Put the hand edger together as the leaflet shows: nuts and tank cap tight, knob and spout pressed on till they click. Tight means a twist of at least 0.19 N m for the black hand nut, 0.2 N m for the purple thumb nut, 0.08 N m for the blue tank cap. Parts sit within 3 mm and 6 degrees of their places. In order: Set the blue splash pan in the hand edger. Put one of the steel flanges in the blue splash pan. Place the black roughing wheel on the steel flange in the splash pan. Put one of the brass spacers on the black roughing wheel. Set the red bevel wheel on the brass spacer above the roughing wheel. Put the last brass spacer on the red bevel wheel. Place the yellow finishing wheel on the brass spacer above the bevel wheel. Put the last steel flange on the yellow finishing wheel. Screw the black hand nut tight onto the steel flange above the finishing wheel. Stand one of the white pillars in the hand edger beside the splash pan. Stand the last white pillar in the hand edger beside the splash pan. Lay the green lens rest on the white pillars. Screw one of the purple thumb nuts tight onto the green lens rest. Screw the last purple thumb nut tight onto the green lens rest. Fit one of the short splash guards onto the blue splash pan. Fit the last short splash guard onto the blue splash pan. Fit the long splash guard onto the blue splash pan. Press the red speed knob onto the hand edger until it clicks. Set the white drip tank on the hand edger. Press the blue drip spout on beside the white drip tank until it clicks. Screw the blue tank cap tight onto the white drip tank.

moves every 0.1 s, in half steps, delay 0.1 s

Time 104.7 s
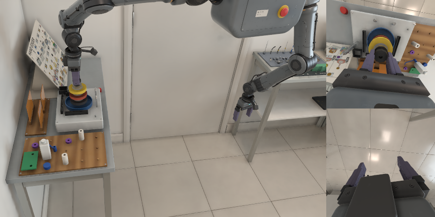C537 R644780606500600500587500550094e673655557 L420697546500600500519500402035e457583500

L500504500501592502500
L500504500501612502500
L500504500498614501500
L500504500498614501500
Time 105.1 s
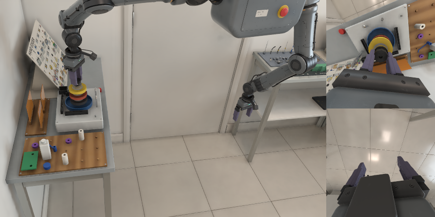C537 R643780606500600500587500550094e673655557 L419697546500600501462501407035e457583500

L500504500500616500500
L500504500500616500500
L500504500501614502500
L500504500501614502500
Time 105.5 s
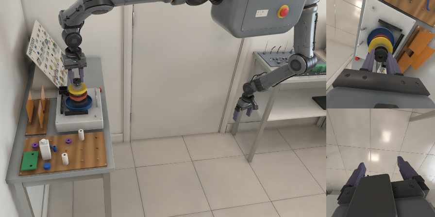C537 R643780606500600500587500550094e673655557 L420697546500600500405500469035e457583500

L499504498501616502500
L497504499501616502500
L497504499499614503500
L497504499499614503500
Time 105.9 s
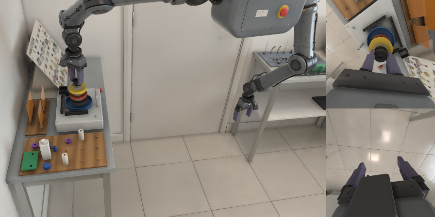C537 R643780606500600500587500550094e673655557 L420697546501600501416500554035e457583500

L498504501501616502500
L498504501501616502500
L498502501501614502500
L498502501501614502500
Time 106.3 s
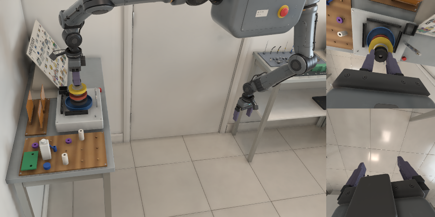C537 R643780606500600500587500550094e673655557 L420697546501600500487500599035e457583500

L498502501501614502500
L498502501501616502500
L498502501503616501500
L498502501502614499500
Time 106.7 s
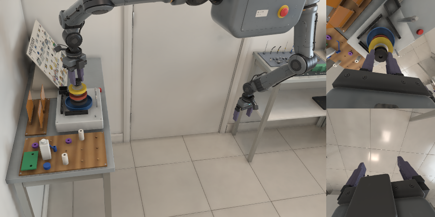C537 R643780606500600500587500550094e673655557 L420697546500600499568500573035e457583500

L498502501500614500500
L499502503502616499500
L499502503502616499500
L499502503502614499500
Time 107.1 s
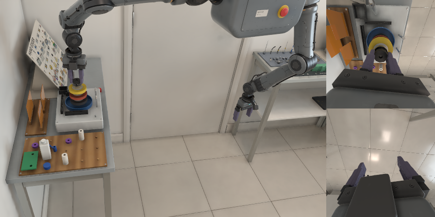C537 R643780606500600500587500550094e673655557 L420697546500600500600500495035e457583500

L499502503502606499500
L499502503500566500500
L501502502500524500500
hold
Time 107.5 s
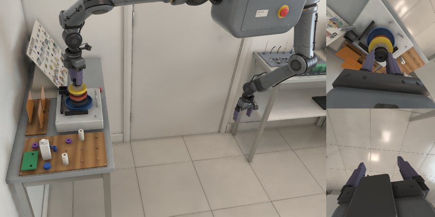C537 R643780606500600500587500550094e673655557 L419697546500600500572500431035e457583500

hold
L501502502502500499511
hold
hold
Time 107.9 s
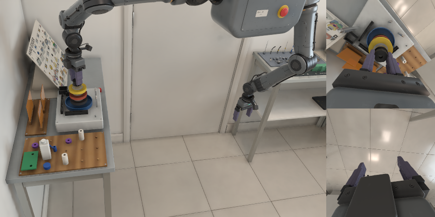C537 R643780606500600500587500550094e673655557 L419697546500600500571500430035e457583500

hold
hold
hold
L500500500500492500500
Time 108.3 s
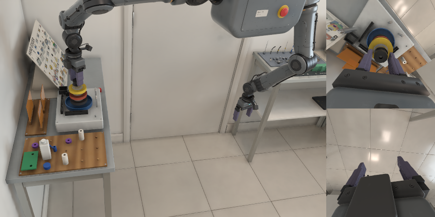C537 R643780606500600500587500550094e673655557 L420697546500600501571500430046e457583500

L500500500500450500500
L500500500500406500500
L500500500500388500500
L500498500500384500500
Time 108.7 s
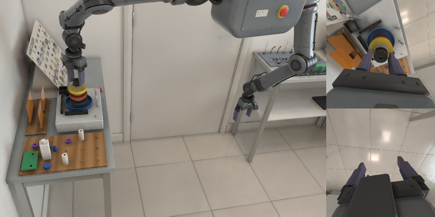C537 R643780606500600500587500550094e673655557 L420697546500600500596500471046e457583500

L500498500499384498500
L500500500500384500500
L498500501500384500500
L500500500500384500500
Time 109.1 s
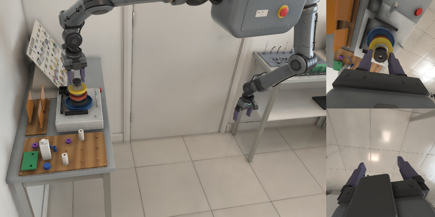C537 R643780606500600500587500550094e673655557 L420697546500600500582500557046e457583500

L500500500500384500500
L500500500500384500500
L500500500500384500500
L500500500500382500500
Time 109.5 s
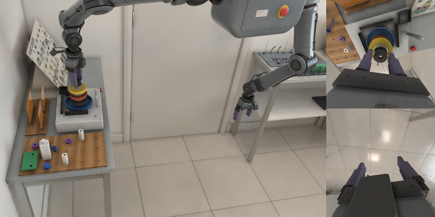C537 R643780606500600500587500550094e673655557 L419697546500600500507500600046e457583500

L500500500500384500500
L500500500500384500500
L500500500500384500500
L500500500500384500500
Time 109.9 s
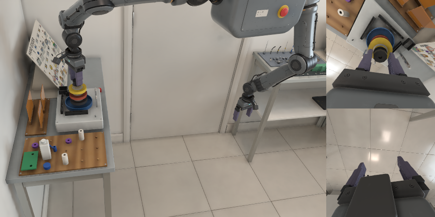C537 R643780606500600500587500550094e673655557 L419697546500600500426500568046e457583500

L501500502500384500500
L500500500500384500500
L500502500500384500500
L500500500502382499500
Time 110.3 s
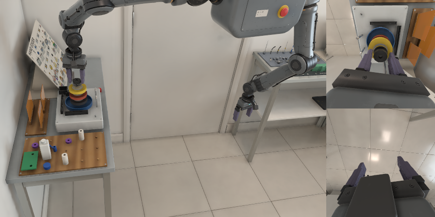C537 R643780606500600500587500550094e673655557 L419697546499600500401499485046e457584500

L502500499502384499500
L499500498500392500460
L498500501500434500460
L500500500500478500460
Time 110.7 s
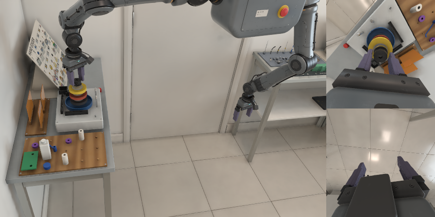C537 R643780606500600500587500550094e673655557 L419697546499600500444500417046e457584500

hold
L500500500500500500461
hold
L500500500500508500500
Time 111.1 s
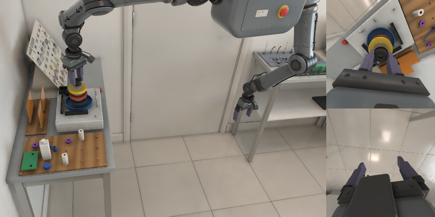C537 R643780606500600500587500550094e673655557 L419697546500600500447500415037e457584500

L500500500500550500500
L500500500500594500500
L500500500500612500500
L500500500500616500500
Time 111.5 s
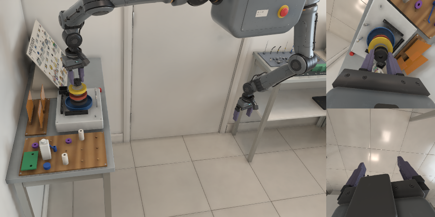C537 R643780606500600500587500550094e673655557 L419697546500600500414500450037e457584500

L499500498500616500500
L499500498500616500500
L499500498498616501500
L499500498498618501500
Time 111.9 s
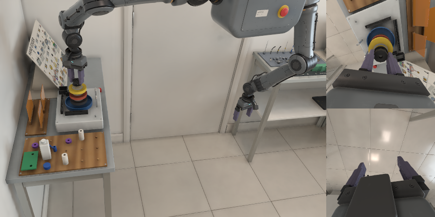C537 R644780606500600500587500550094e673655557 L420697546500600500407500536037e457584500

L497500499500618500500
L497500499500616500500
L497500499501616502500
L497500499501616502500
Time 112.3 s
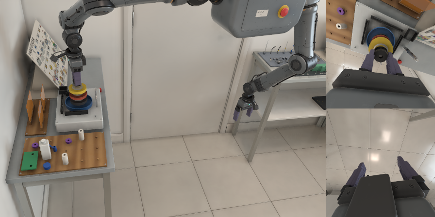C537 R644780606500600500587500550094e673655557 L420697546500600500470500595037e457584500

L496500500500616500500
L496500502501618502500
L496500502501618502500
L496500502501616502500
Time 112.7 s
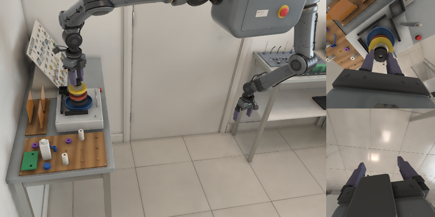C537 R644780606500600500587500550094e673655557 L420697546500600500556500583037e457584500

L496500502501616502500
L496500502500616500500
L497500504500616500500
L499500503503616501500
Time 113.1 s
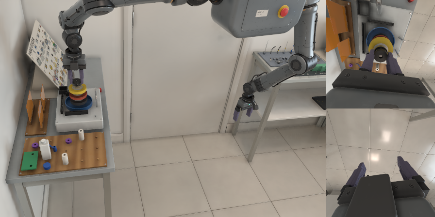C537 R644780606500600500587500550094e673655557 L420697546500600499600500508037e457584500

L499500503502618499500
L499500503500610500500
L499500503500566500500
L499500503500522500500
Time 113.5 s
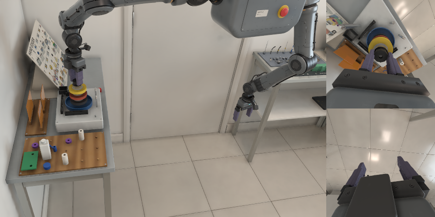C537 R643780606500600500587500550094e673655557 L419698546500600500574500432037e457584500

hold
hold
L501500502500500500510
hold
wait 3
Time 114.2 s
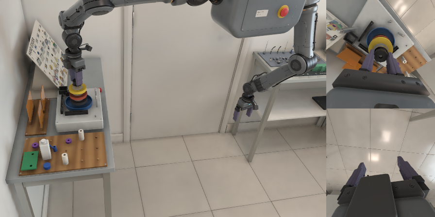C537 R643780606500600500587500550094e673655557 L419698546500600500571500429043e457584500

hold
L499500498500492500500
L500500500500450500500
L500500500500406500500
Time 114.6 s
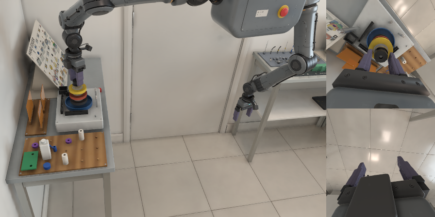C537 R643780606500600500587500550094e673655557 L419698546500600500572500431047e457584500

L500500500500386500500
L500500500500384500500
L500500500500384500500
L500500500500384500500
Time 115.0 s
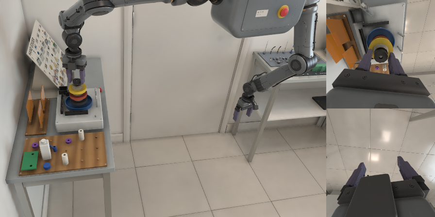C537 R643780606500600500587500550094e673655557 L419698546500600500600500504047e457584500

L500500500500384500500
L500500500500384500500
L500500500500384500500
L500500500500384500500
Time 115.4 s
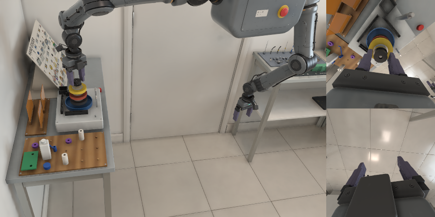C537 R643780606500600500587500550094e673655557 L419698546500600500559500581047e457584500

L500500500500382500500
L500500500500382500500
L500500500500384500500
L500500500500384500500
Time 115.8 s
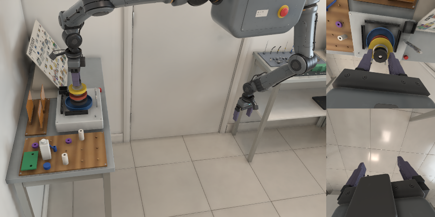C537 R643780606500600500587500550094e673655557 L419698546500600500473500596047e457584500

L500500500500384500500
L500500500500384500500
L500500500500384500500
L500500500500384500500
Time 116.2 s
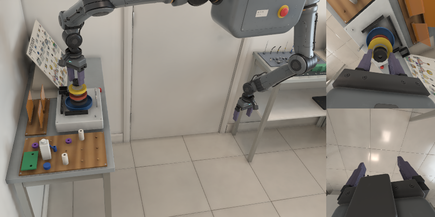C537 R643780606500600500587500550094e673655557 L419698546500600500408499539047e457584500

L500500500500384500500
L499500498500384500500
L499500498502384499500
L500500500502392499460
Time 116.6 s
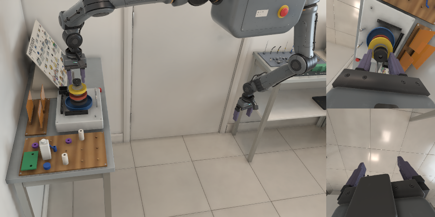C537 R643780606500600500587500550094e673655557 L419698546499600500412499453047e457585500

L500498500500432500460
L500500500500478500460
L500500500
L500500500499500498462
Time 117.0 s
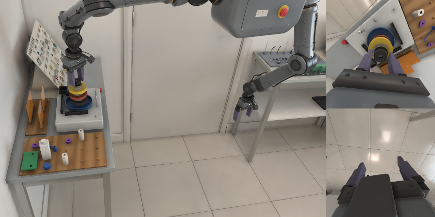C537 R643780606500600500587500550094e673655557 L419698546500600500447500415038e457585499

hold
L500500500500508500500
L500500500500550500500
L500500500500594500500
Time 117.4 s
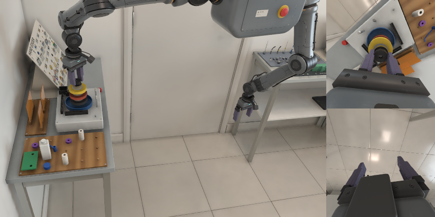C537 R643780606500600500587500550094e673655557 L419698546500600500445500416037e457585500

L500500500500612500500
L500500500500616500500
L499500498500618500500
L499500498500618500500
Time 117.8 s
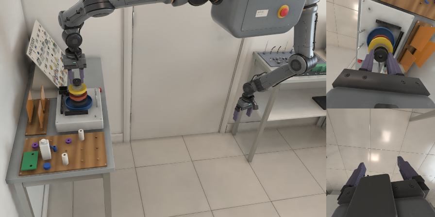C537 R644780606500600500587500550094e673655557 L420698546500600500402500481037e457585500

L499500498500616500500
L497500499500616500500
L497500499500616500500
L497500499500616500500
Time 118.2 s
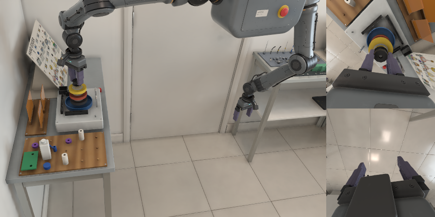C537 R644780606500600500587500550094e673655557 L420698546500600500424500565037e457585500

L497500499500616500500
L497500499500616500500
L497500499500618500500
L496500502500618500500
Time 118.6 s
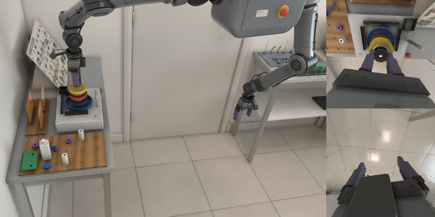C537 R644780606500600500587500550094e673655557 L420698546500600500503500600037e457584500

L496500502500616500500
L496500502501616502500
L496500502503616501500
L496500502500616500500
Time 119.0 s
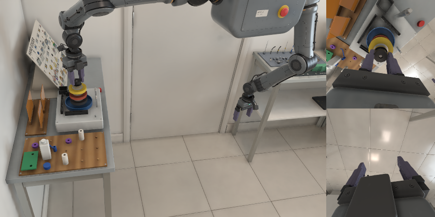C537 R644780606500600500587500550094e673655557 L420698546500600500580500559037e457584500

L497500504500616500500
L499500503502616499500
L499500503502618499500
L499500503500608500500
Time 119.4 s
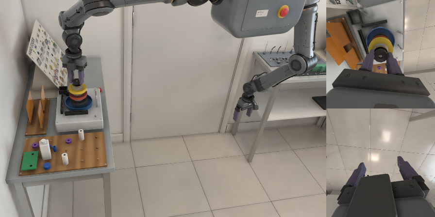C537 R644780606500600500587500550094e673655557 L420698546500600500597500475037e457584500

L499500503500566500500
hold
L501500502500504500500
hold
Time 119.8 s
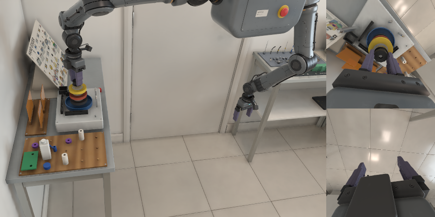C537 R643780606500600500587500550094e673655557 L419698546500600500571500430037e457584500

L501500502500500500510
L501500502500500500509
hold
hold
hold
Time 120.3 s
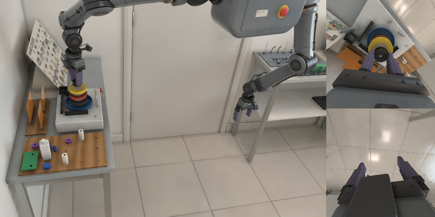C537 R643780606500600500587500550094e673655557 L419698546500600500571500429042e457584500

hold
L499500498500492500500
L500500500500450500500
L500500500500406500500
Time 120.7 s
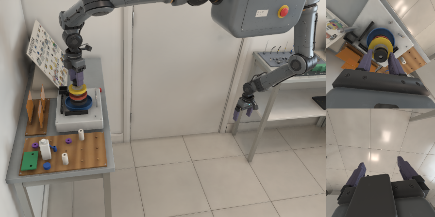C537 R643780606500600500587500550094e673655557 L420698546500600500576500435046e457584500

L500500500500388500500
L499500498500384500500
L499500498500382500500
L500500500500384500500
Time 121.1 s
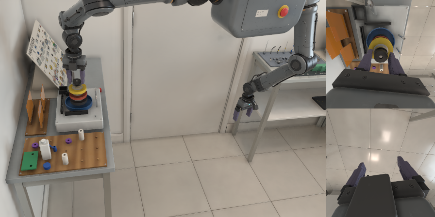C537 R643780606500600500587500550094e673655557 L419698546500600500599500515046e457585500

L500500500500384500500
L500500500500384500500
L500500500500384500500
L500500500500384500500
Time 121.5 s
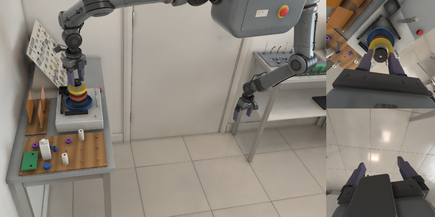C537 R643780606500600500587500550094e673655557 L419698546500600500550500587046e457585500

L500500500500384500500
L500500500500384500500
L500500500500384500500
L500500500500382500500
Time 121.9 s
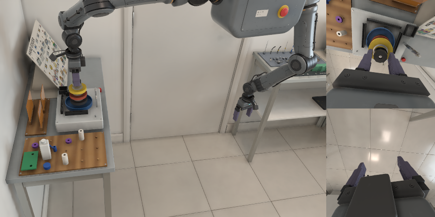C537 R643780606500600500587500550094e673655557 L419698546500600500463500593046e457585500

L500500500500382500500
L500500500500384500500
L500500500500384500500
L500500500500384500500e497498504
